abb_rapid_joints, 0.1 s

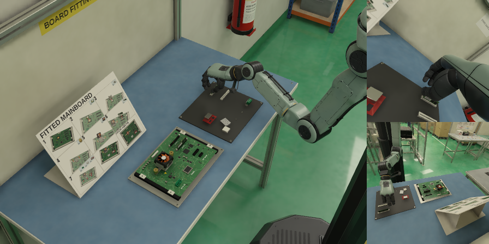R joints 45 10 93 16 -50 -23, 567 -392 83, 24 -18 -95, 86 -43 30, 13, tips 19 40 148, 30 72 149, 8 72 150, -13 48 79. Torso joints 766. Camera 454 1084 1387, 11 -69 -72, -99 -16 1
MoveAbsJ [44.8,9.9,92.5,16.2,-50.3,-23.2], vmax, fine, tool0;
g_MoveTo 13.1;
Set_thumb [19.3,39.7,148.3];
Set_index [30.3,72.1,149.5];
Set_middle [7.7,71.7,149.6];
Set_ring [-13.4,48.0,79.5];
Set_torso [766.3];

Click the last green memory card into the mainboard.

MoveAbsJ [48.2,16.5,86.0,16.3,-58.2,-24.2], vmax, fine, tool0;
Set_thumb [19.3,39.6,148.3];
Set_middle [7.6,71.3,149.6];
Set_ring [-13.4,48.0,79.6];
